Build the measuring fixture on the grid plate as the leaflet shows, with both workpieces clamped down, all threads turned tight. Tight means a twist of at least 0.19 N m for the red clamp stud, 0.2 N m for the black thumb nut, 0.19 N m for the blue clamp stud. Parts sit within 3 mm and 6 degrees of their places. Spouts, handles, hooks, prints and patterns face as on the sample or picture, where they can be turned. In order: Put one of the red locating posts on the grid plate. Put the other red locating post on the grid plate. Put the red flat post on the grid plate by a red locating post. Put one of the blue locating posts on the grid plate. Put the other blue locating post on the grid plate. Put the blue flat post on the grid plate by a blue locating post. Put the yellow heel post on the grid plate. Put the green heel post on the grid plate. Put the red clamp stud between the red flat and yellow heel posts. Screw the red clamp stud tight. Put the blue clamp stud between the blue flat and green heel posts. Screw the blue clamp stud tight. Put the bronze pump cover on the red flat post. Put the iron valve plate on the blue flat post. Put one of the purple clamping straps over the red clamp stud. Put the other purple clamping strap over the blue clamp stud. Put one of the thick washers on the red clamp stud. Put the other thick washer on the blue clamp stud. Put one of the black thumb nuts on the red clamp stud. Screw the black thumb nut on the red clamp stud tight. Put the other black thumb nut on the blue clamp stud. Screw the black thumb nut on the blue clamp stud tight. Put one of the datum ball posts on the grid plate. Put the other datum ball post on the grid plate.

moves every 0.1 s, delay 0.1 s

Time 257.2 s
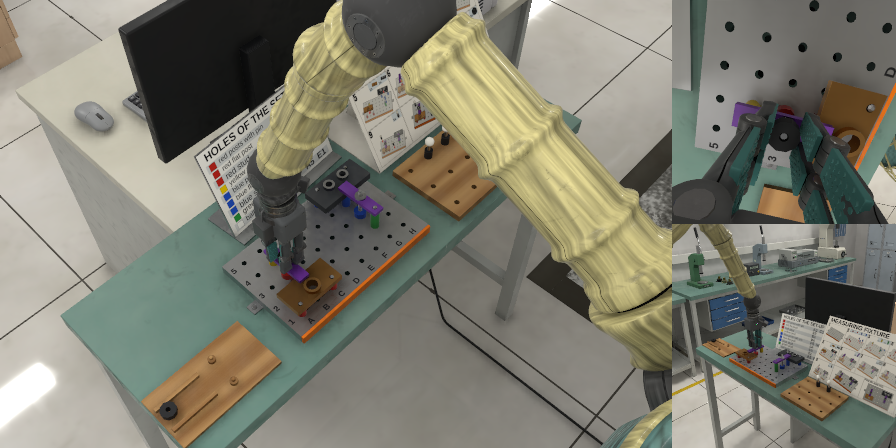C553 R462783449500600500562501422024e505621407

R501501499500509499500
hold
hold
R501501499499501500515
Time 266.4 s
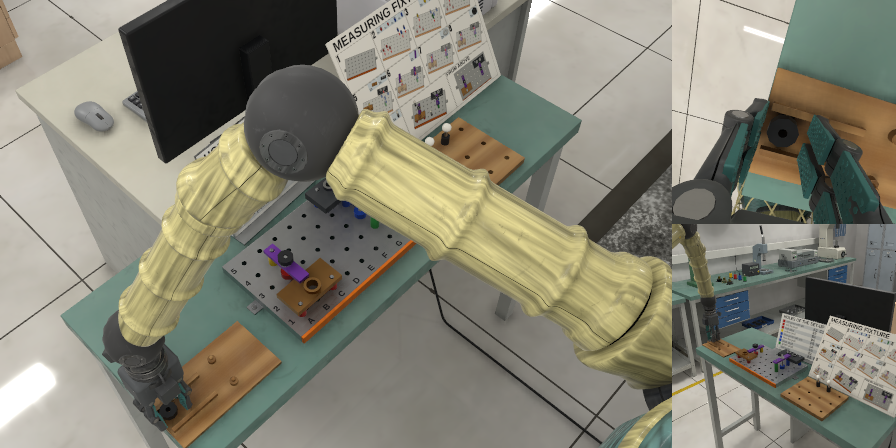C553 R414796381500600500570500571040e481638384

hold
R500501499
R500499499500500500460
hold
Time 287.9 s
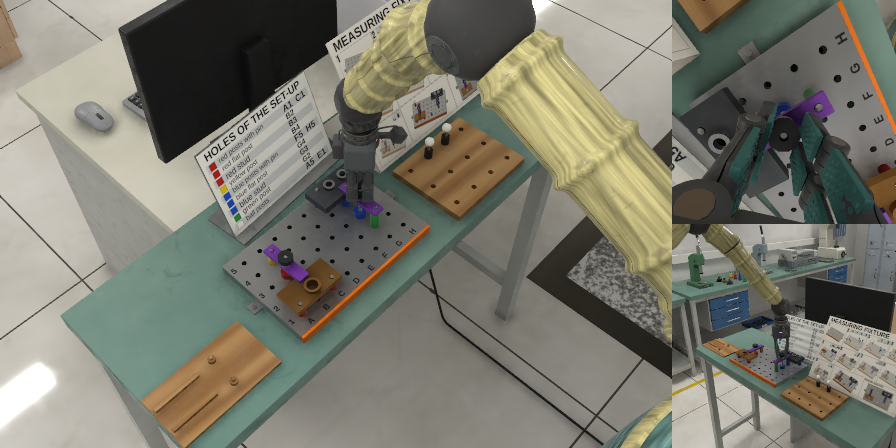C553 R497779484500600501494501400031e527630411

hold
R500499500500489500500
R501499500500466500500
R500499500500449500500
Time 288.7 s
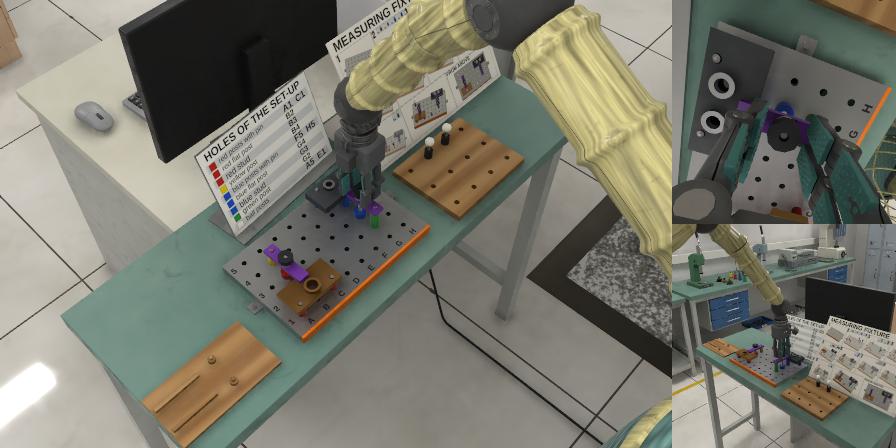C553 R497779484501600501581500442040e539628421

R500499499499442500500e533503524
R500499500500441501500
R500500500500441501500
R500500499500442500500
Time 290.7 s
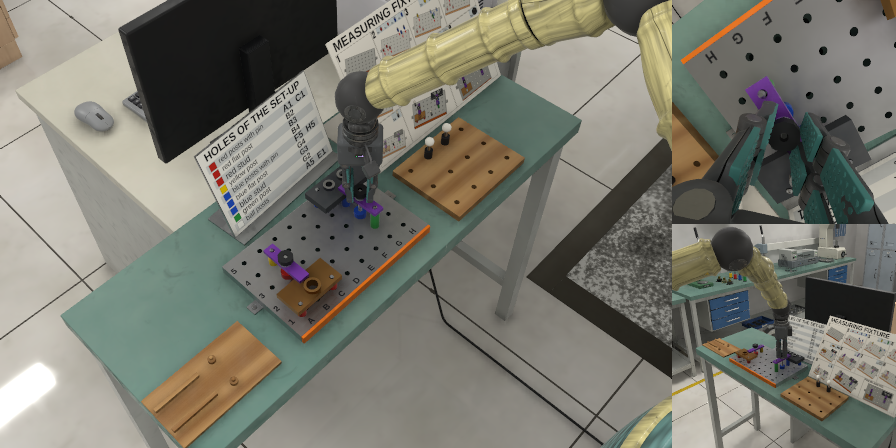C553 R498779484501600500400501505025e589650452

R498499498500528500500e495495497
R498499498500546500500
R498500498499553500500
R498500498499556500500
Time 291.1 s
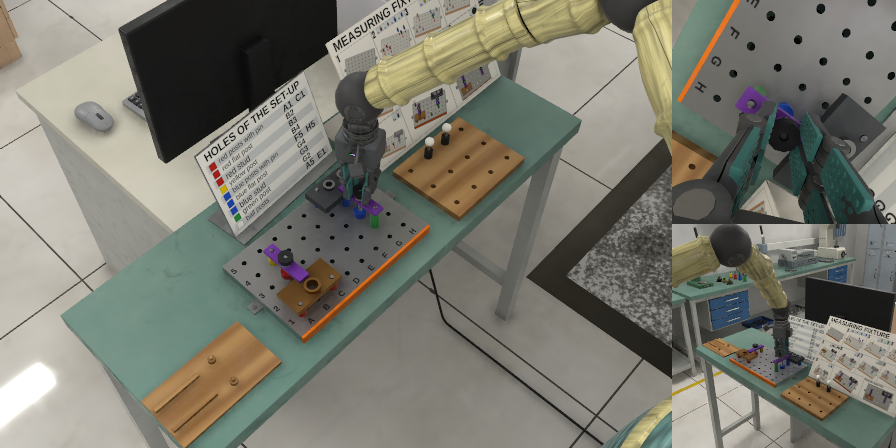C553 R498779484501600500413500549024e586648451

R498500498500558500500e479482488
R498500498500559500500
R499500498499560500500
R499500498499559499500
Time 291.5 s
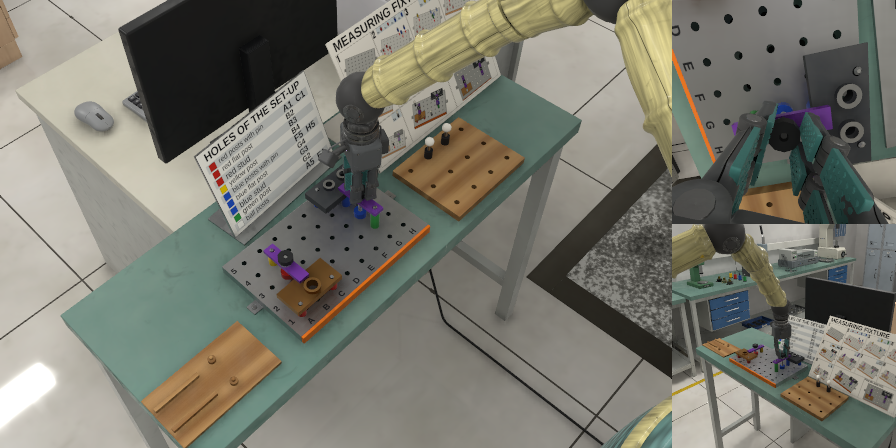C553 R498779484500600500481500598024e578640446

R499500498499559499500e472485483
R499500498499559499500
R499500498499560499500
R499501498499560499500e470490481
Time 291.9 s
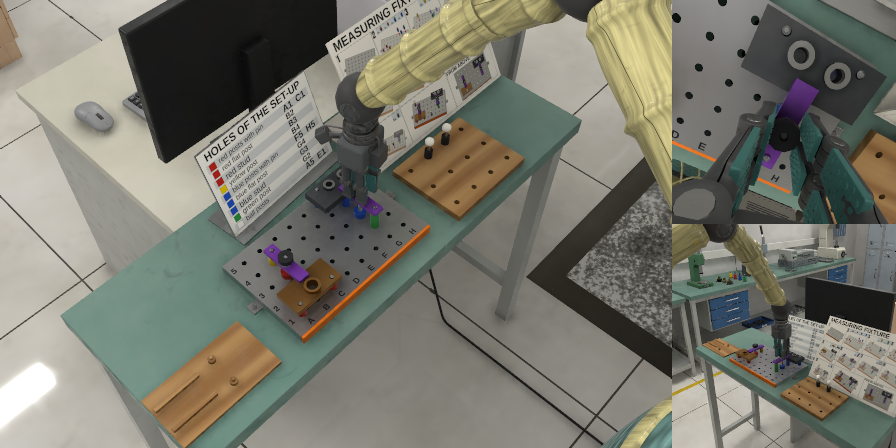C553 R498779484500600500564500577024e565633439

R500501498500560499500
R499501498500560500500
R499501498500560499500
R499501498499560499500e469498479
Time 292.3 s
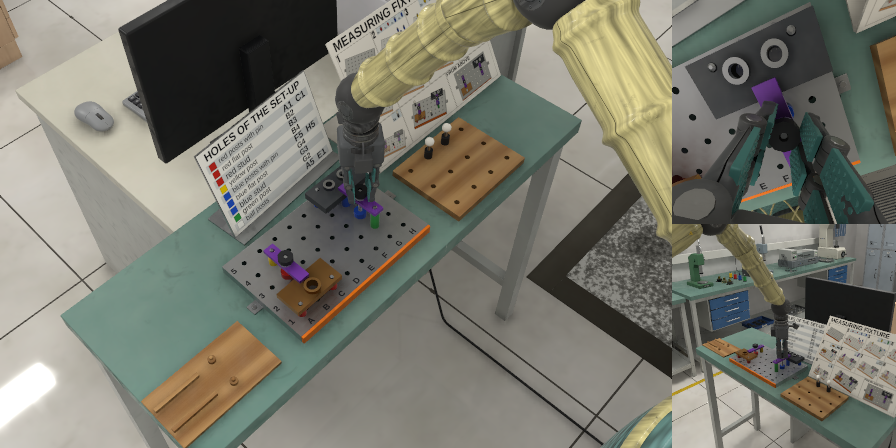C553 R498779484500600500600500498024e552629430

R499501498500560499500
R500501498500560499500
R500501498500560499500e470503478
R500502498500560499500
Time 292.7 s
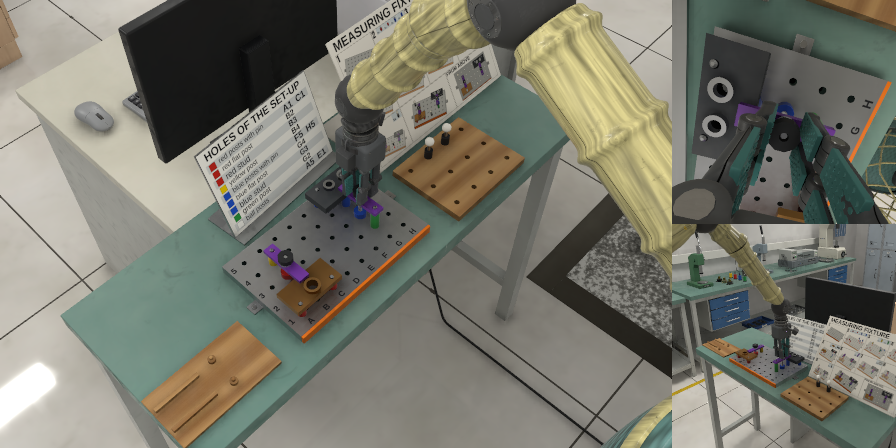C553 R497779484500600500562500421024e539628421

R500502499500552499500
R500502499499541499500
R500501499499525499500
hold
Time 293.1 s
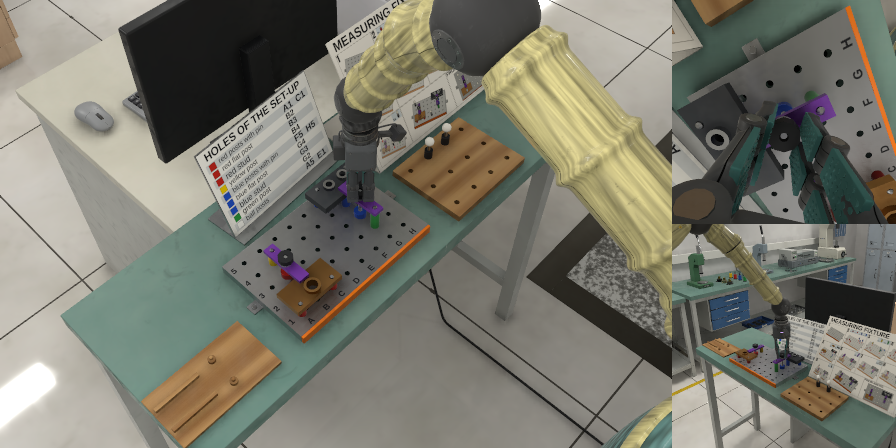C553 R497779484500600500498500400024e529630413

R500501499500503500500
hold
hold
R500501499500501500515
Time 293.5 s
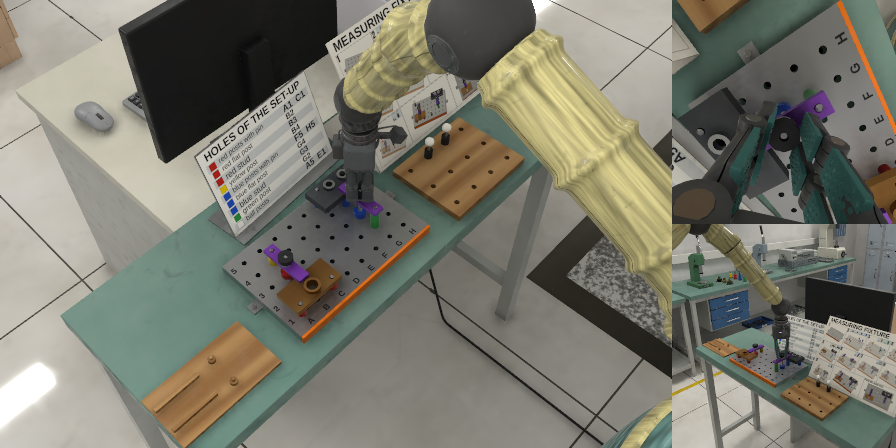C553 R497779484501600500494500400024e527630412

hold
R500501499
R501500500
R501499500500497500500
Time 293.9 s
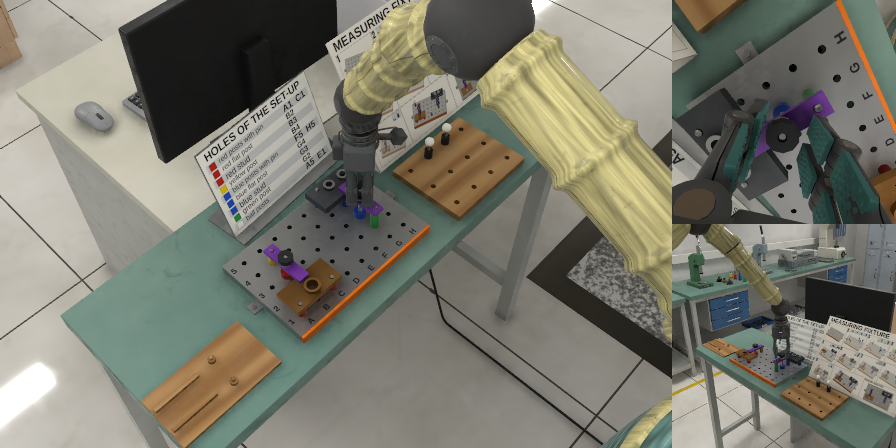C553 R497779484500600500493500400040e527630412

R500499500500478500500
R499500500500455500500
R499500500500444500500
R499499500500443500500
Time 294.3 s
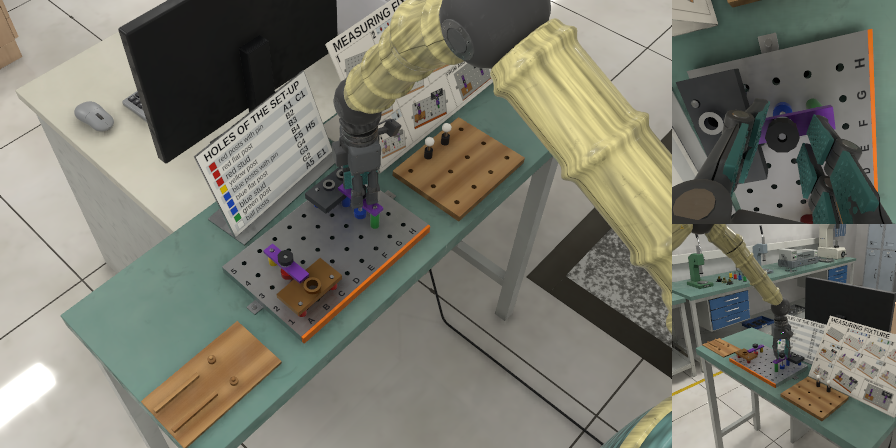C553 R497779484501600500538500408040e532629415

R499498500500442500500e532498524
R500499499499441500500
R500499500499442500500
R500500500500442501500
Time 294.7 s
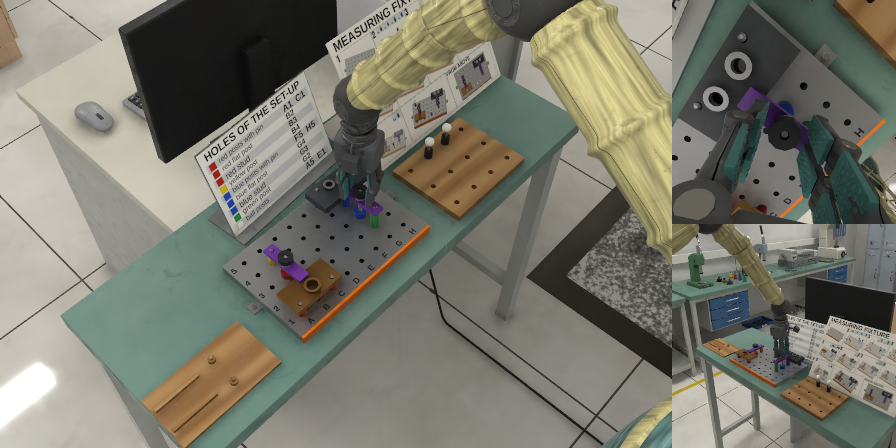C553 R497779484501600500596499472040e545629425

R499500499500442501500
R500499499500443500500
R500499499500443500500
R500500499500442501500e533512522
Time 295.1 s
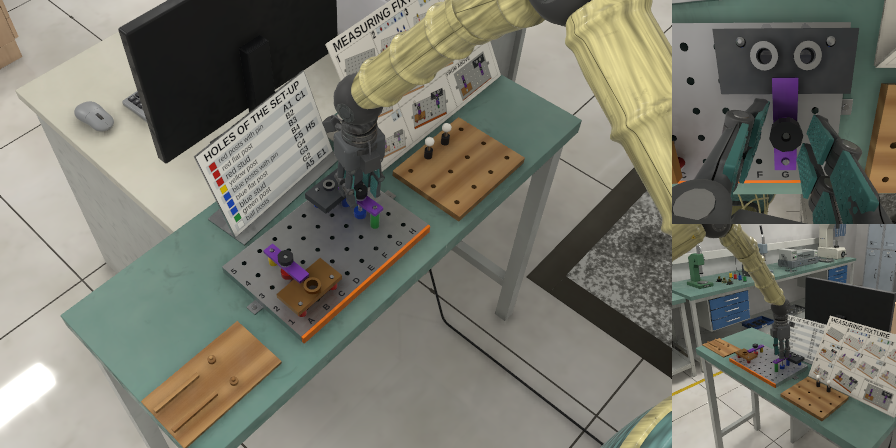C553 R497779484501600500582499557040e558631434

R500500499500442501500
R500499500500442500500
R500499499500442500500
R499500499500443500500e528518517
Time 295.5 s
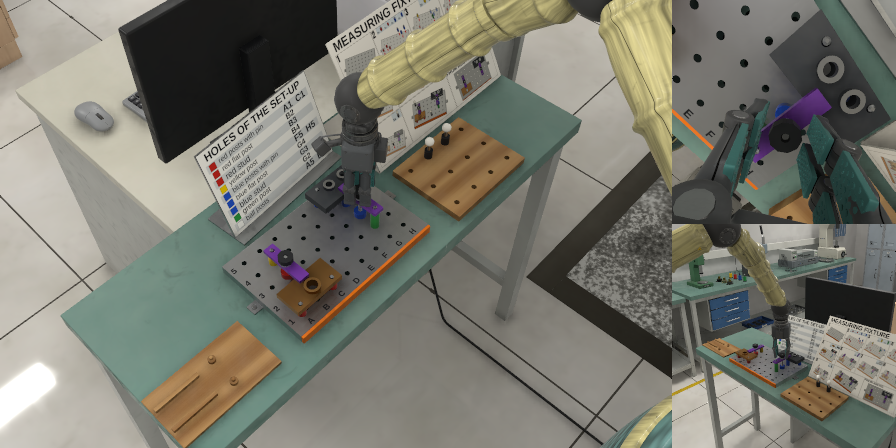C553 R497779484501600500508500600040e571636442

R499500499500444501500
R500500500500445501500
R500500500500445501500
R499499499501445500500e519517510
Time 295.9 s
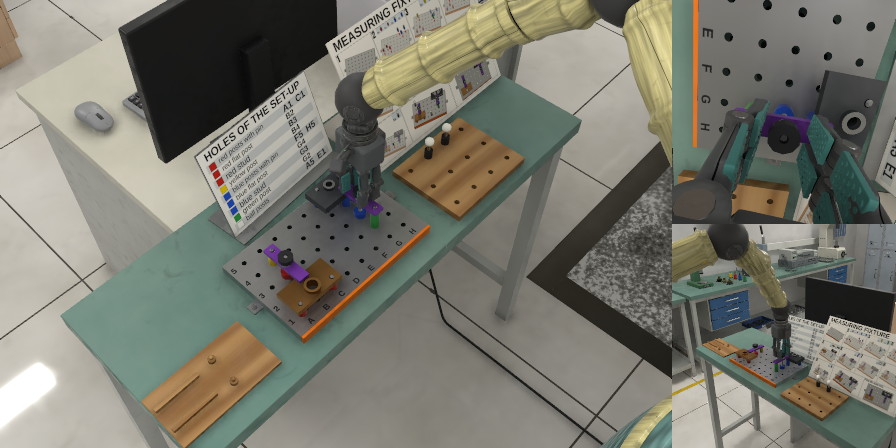C553 R497779484500600500430501571040e582644449

R499499499501450500500
R500500500500458500460
R500500500500474500500
R500500499500490501500
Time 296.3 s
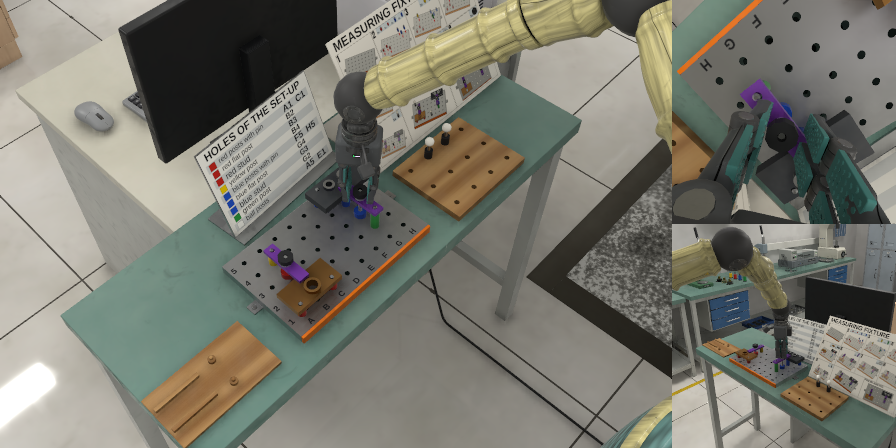C553 R498779484501600500400501509026e588650452

hold
R498500498500501500500
R498500498500517500500
R498500498500538500500e491491495
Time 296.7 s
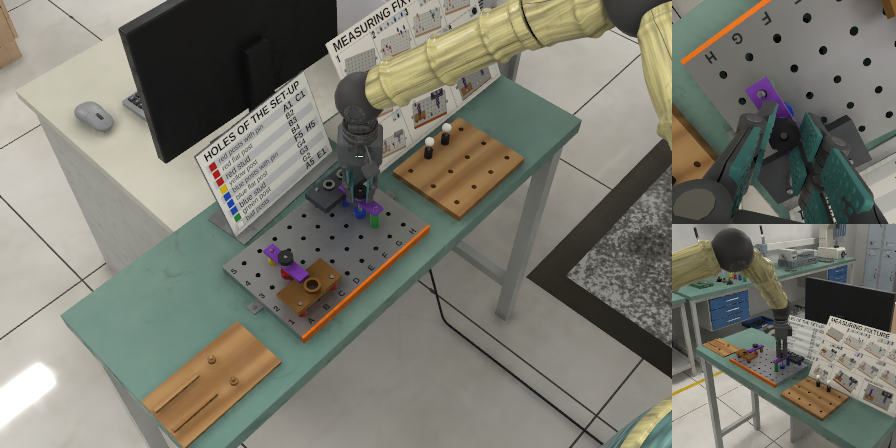C553 R498779484501600500400501508024e589651453

R498500498499551500500
R499500498499555500500
R499500498500556500500
R499500498500556500500e479482488
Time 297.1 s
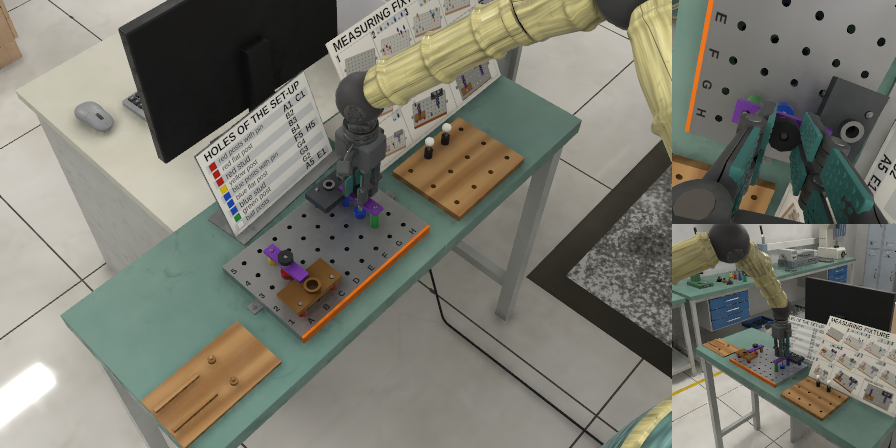C553 R498779484500600500433500574024e584645450

R498500498499557500500
R499500498499559500500
R499500498499559499500e473485484
R499500498499559499500
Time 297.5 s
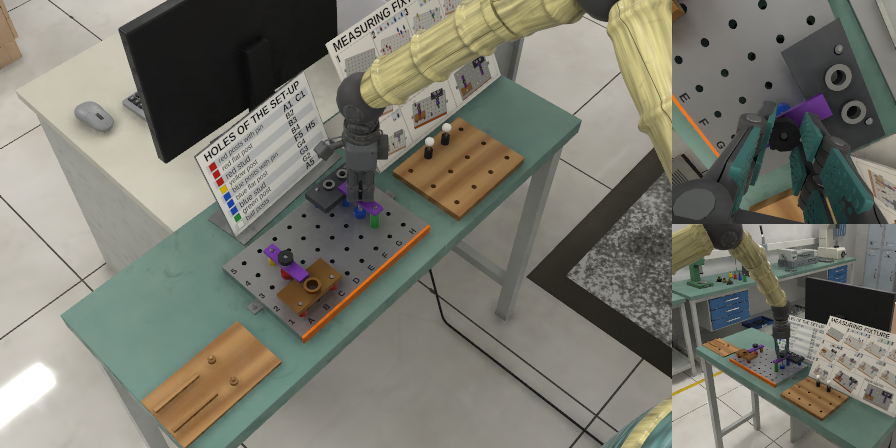C553 R498779484500600501512500599024e574638444

R499501498499560499500
R499501498499559499500e470489482
R499501498499560499500
R499501498500560499500
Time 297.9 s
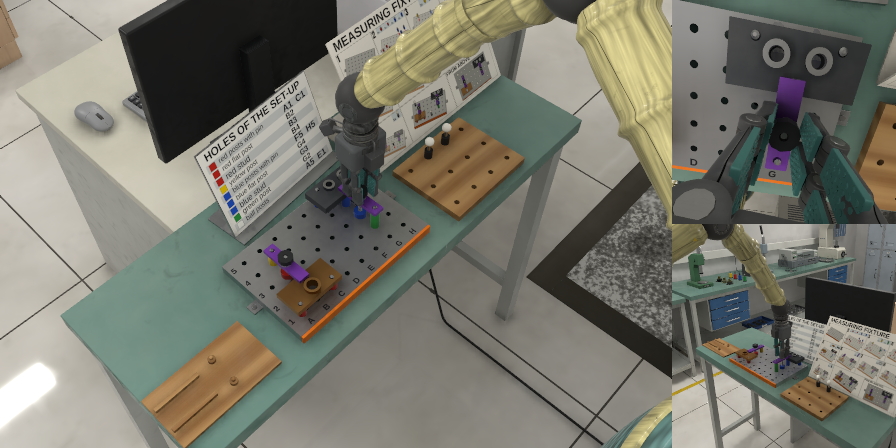C553 R498779484500600500585500553024e562632436

R500501498500559499500
R500501498500560500500e471497480
R500501498500560499500
R500502498499560499500
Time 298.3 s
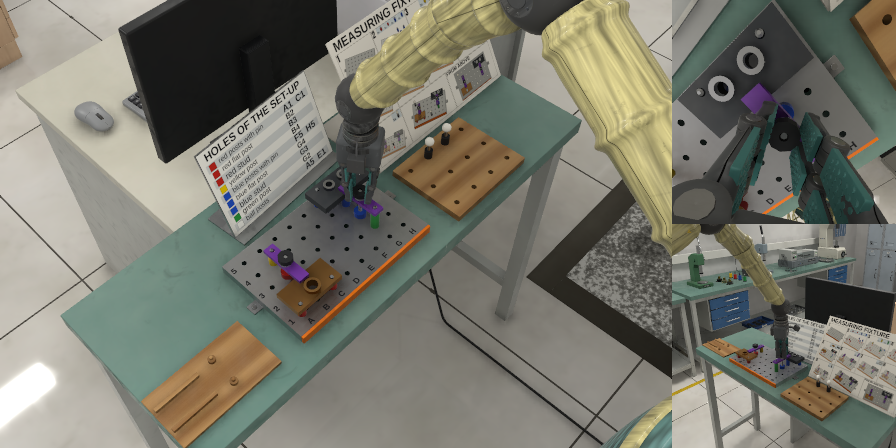C553 R497779484500600500595500468024e549629428

R500502498500560499500
R500502498500560499500e469503478
R500502498500556499500
R500502498499548499500
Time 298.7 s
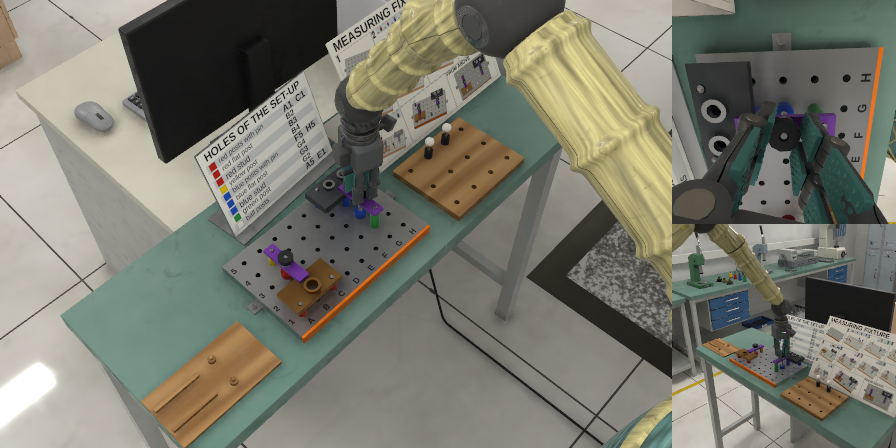C553 R497779484500600500535500406024e536629418

R500502499499536499500
R500502498500519499500
hold
hold
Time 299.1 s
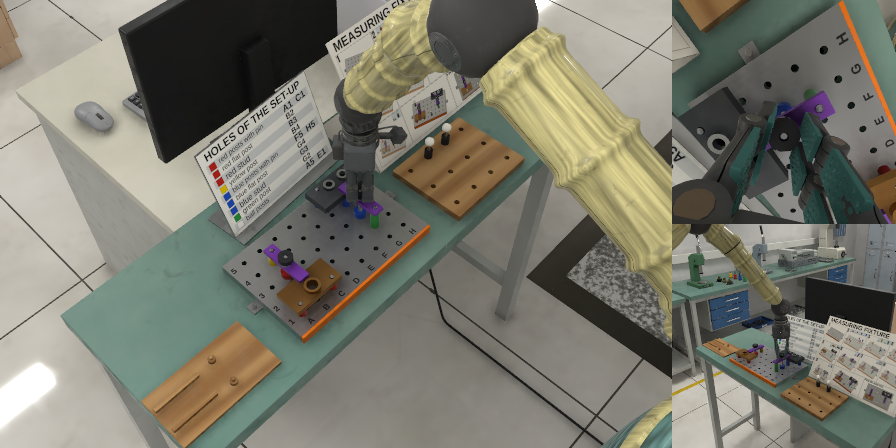C553 R497779484500600501495501400024e528630412

R501502499499501500515
hold
hold
hold
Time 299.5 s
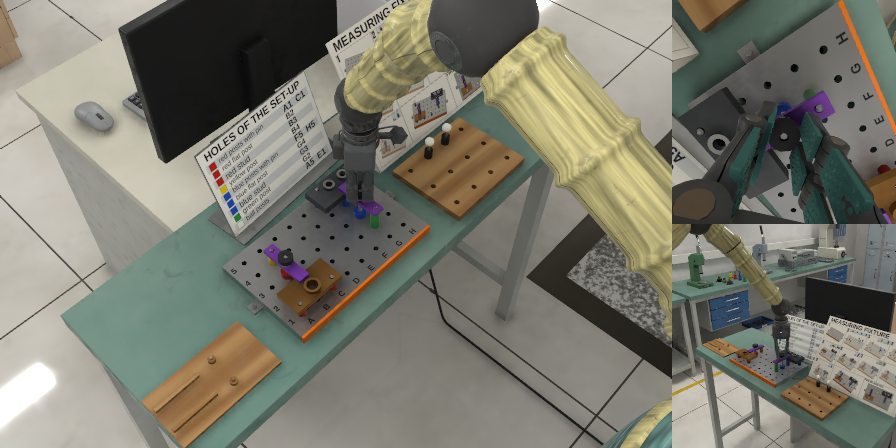C553 R497779484500600500495500400024e528630413

hold
hold
R501499500500499500500
R501499500500482500500
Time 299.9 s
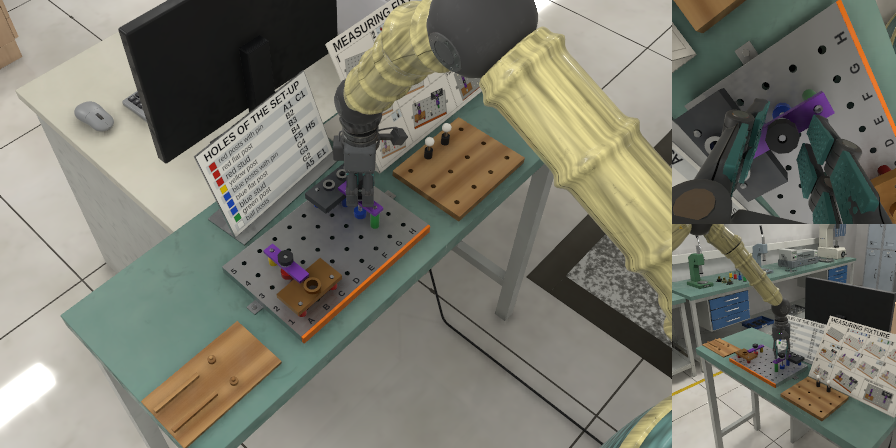C553 R497780484500600500494500400040e528630413

R500499500500461500500
R499499500500450500500
R499499500500446500500
R499499500500447501500e529498522
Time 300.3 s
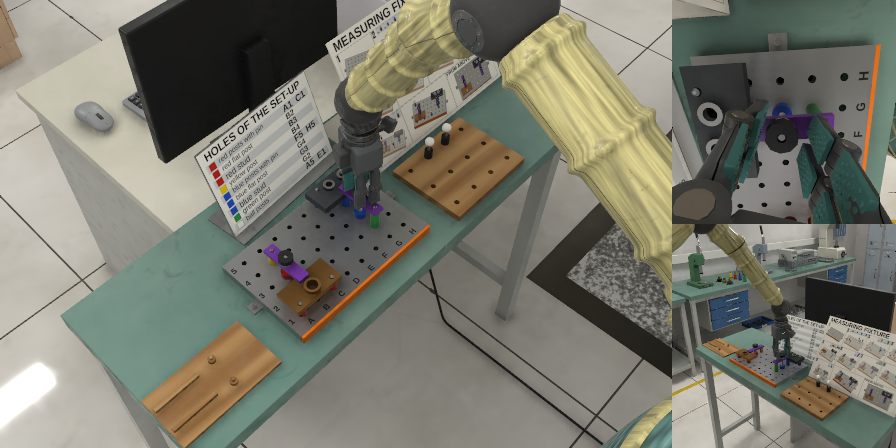C553 R498780484501600500551499414040e535629418

R499499499500447501500
R500499500500447500500
R500500500500446500500e528503520
R499500499500447500500
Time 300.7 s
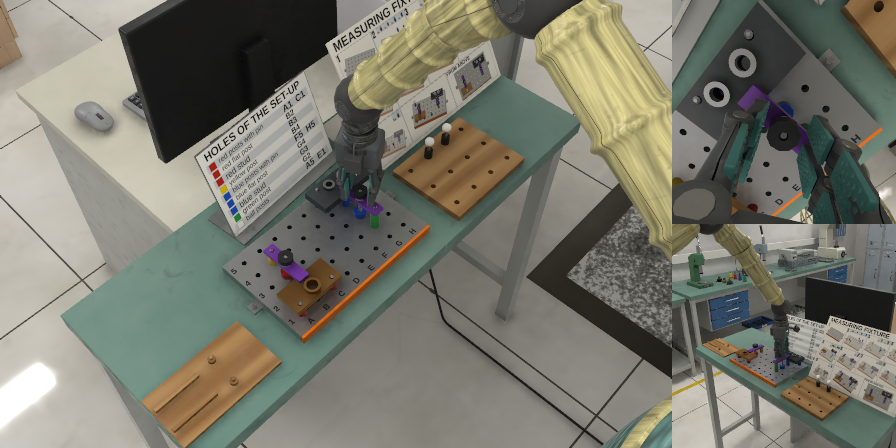C553 R497779484501600500598499479040e546629426

R499500499500448501500
R500499499500446501500
R500499499500446500500e531509520
R500500499500447500500
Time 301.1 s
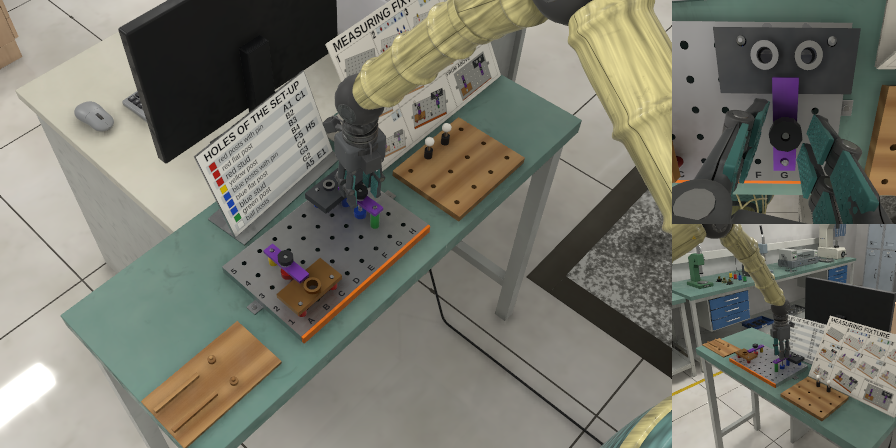C553 R497779484500600500582499558040e559631434

R500500500500448500500
R499499500500447500500
R499499499500447501500
R500500499500447501500e527516516
